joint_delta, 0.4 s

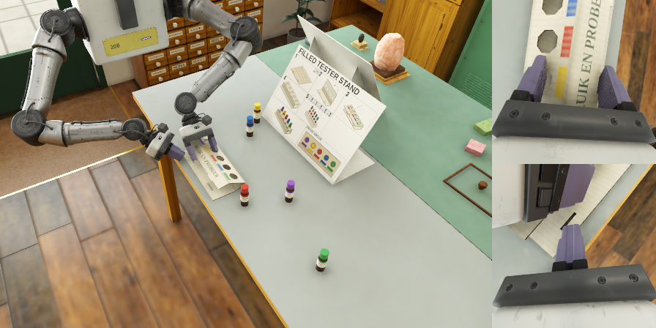R joints 55 36 -77 107 25 -36 -138, 565 -30 22, 62 62 -48, 70 -71 0, 0. L joints 92 18 -114 97 -141 66 100, 617 38 47, 71 1 -70, 1 -100 0, 68. Torso joints 303. Base. Camera 1516 -334 986, -60 36 -72, 50 86 1

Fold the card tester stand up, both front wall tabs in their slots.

R495498498494496505500500 L489477506482498507503500 B500500500
